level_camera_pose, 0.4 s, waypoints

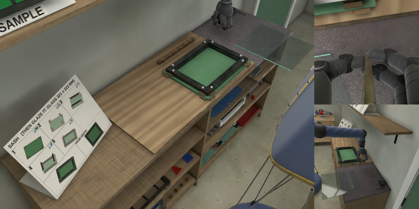R 392 1032 1628, 2 99 12, -59 -8 81, 0, tips 0 -10 160, 15 12 163, -15 0 158. Base. Camera 1124, 0 73 69, 100 0 0
R598758657502599512441492581000t500500500i500500500m500500500 B500500500

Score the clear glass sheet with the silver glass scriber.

R564759650500599513446489584000t500510494i500487493m500497498
